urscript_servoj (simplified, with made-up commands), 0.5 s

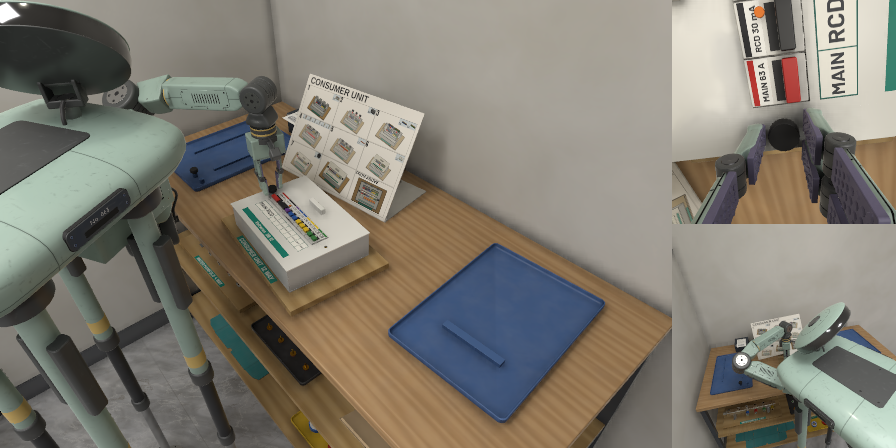R joints -46 112 65 127 58 95 46, 525 -142 119, 0 0 -100, -73 68 0, 29. Torso joints 569. Base. Camera -383 -712 829, 71 31 -63, 37 -93 -4
servoj([-0.7951, 1.9514, 1.1395, 2.2131, 1.0111, 1.6621, 0.7948])
rq_move(194)
set_torso([0.569])
set_base([0.000, 0.000, 0.0000])

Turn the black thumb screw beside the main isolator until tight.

servoj([-0.7382, 1.8375, 1.0942, 2.2153, 1.0640, 1.7671, 1.0868])
rq_move(219)
set_torso([0.570])
